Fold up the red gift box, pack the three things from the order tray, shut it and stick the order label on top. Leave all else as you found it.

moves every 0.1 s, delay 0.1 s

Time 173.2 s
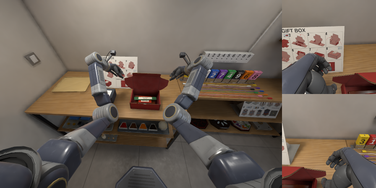C546 R556602389445583510534512593036t515521624i521573625m504572625r487573622l472575609e538591300 L463602397556583500517488402036t515479624i521427625m504428625r487427621l472426610e457596306 E504546

hold
hold
hold
R500500499 L500500499
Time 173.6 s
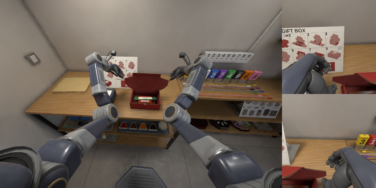C546 R556603389445583510534511593036t515521624i521573625m504572625r487573622l472575609e538591300 L463603397556583500517488402036t515479624i521427625m504428625r487427621l472426610e457596306 E504546

hold
hold
R499501499501500500500e497499500 L501500499501500500500
R493508502507500499500 L506507502507500500500
R488515504512500499500 L511516504512500499500
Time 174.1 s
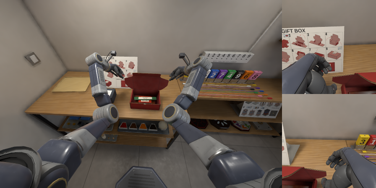C546 R554604390446583513534507594036t515521624i521573625m504572625r487573622l472575609e536593299 L464604398556583503517492402036t515479624i521427625m504428625r487427621l472426610e458598304 E504546

R485521504509500500500 L514521503509500499500
R485522504t500504500i500497500m500496500r500495500l500496500 L515522502t500496500i500503500m500503500r500504500l500503500
R489517503t500505500i500496500m500495500r500494500l500495500 L512516501501500500500i500504500m500504500r500505500l500504500
R493510502i500496500m500495500r500494500l500495500 L508510500t500496500i500504500r500505500l500504500
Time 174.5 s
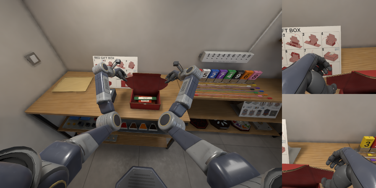C546 R549613392446582520534500594030t515524624i521570625m504569625r487569622l472572609e532599294 L470613399557582510517500401031t515476624i521430625m504430625r487430622l472428610e460605299 E504546

R496505500t500504500i500496500m500495500r500494500l500495500 L505505499t500496500i500504500m500504500r500505500l500505500
R497503499t500503500i500496500m500495500r500494500l500495500 L503503499i500504500m500504500r500505500l500505500
Rt500504500i500496500m500495500r500494500l500495500 L501501499t500497500i500504500m500504500r500505500l500505500
R499500499t500504500i500496500m500495500r500494500l500495500 Lt500497500i500504500m500504500r500505500l500506500
